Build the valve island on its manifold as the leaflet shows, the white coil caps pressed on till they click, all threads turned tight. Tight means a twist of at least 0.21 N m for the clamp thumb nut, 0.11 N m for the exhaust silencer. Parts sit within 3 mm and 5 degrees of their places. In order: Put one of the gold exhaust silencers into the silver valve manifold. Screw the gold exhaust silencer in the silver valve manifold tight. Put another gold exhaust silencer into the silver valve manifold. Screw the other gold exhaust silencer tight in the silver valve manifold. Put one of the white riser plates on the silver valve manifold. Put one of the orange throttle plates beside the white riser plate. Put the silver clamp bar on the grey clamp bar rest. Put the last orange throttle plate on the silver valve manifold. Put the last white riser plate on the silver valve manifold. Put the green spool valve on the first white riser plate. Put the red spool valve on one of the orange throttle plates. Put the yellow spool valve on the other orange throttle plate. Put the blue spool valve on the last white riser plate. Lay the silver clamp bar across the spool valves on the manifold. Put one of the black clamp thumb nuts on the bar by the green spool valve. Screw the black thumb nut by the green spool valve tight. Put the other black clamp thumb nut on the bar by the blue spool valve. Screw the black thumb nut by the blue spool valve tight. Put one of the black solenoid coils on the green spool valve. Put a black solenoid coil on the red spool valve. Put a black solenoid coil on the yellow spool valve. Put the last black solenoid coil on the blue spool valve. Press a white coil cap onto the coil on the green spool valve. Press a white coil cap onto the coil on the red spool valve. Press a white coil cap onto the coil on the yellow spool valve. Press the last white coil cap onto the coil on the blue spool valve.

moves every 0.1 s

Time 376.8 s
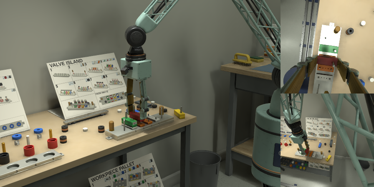C516 R494633630500600501434499575075e581469641

R501502500499500500500
R501503500
R500504500499501500500
R500505500
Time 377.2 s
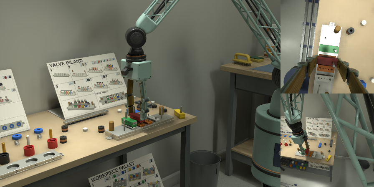C516 R494634630500600500435500576075e580470641

R500506500
R501505500
R501504500
R501503500
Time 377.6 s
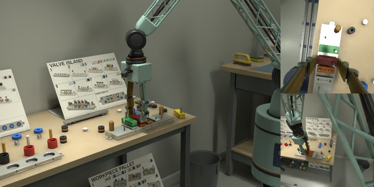C516 R494637630500600500435500576075e579470641

R500502500
hold
hold
R500500500
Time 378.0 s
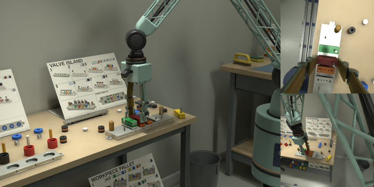C516 R494637630500600500435500576075e579471641

hold
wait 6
R500500500500500500517
hold
hold
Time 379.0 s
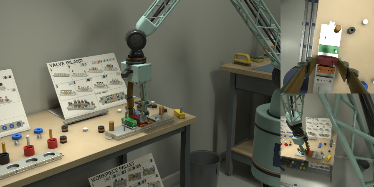C516 R494637630500600500435500576079e579471641

hold
hold
hold
hold
R501494501
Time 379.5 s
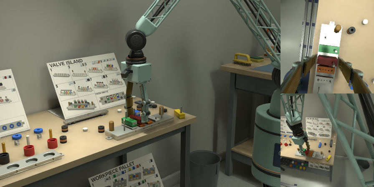C516 R494637630500600500435500576092e579471641

R502487502
R514481510500503500500
R528481521500506500500
R541485532500509500500
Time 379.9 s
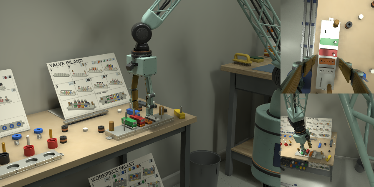C516 R502629636499600500439500579092e586465643

R548493537500511499500
R551500540500512499500
R552500540501512498500
R552500540501512498500
